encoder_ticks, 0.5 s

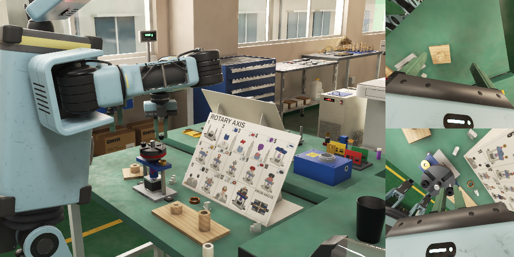R joints 105 17 -102 102 93 -79 -156, 399 -25 224, 0 0 -100, 87 -49 0, 19. L joints 79 58 -76 119 79 -92 15, 386 266 202, 0 0 -100, 71 70 0, 106. Torso joints 508. Base. Camera -389 -1135 643, 62 73 -28, 76 -65 -2
3241,2244,886,3211,3101,1154,271,19,2949,2703,1183,3403,2941,1001,2214,106,508,0,0,2048

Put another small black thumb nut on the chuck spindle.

3236,2242,884,3206,3094,1158,271,0,2948,2703,1183,3402,2941,1002,2213,106,508,0,0,2048
